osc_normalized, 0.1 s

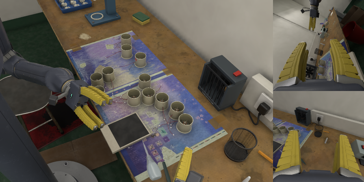R 621 -287 233, 75 61 -27, 63 -77 1, 110. L 364 -41 175, 62 -78 3, -39 -34 -86, 71. Camera 407 -488 772, 10 66 -74, 99 -14 0

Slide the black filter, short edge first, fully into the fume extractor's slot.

[0.000, 0.000, 0.000, 0.000, 0.000, 0.000, -1.00, -0.060, -0.028, -0.095, 0.084, -0.072, 0.034, -0.11]
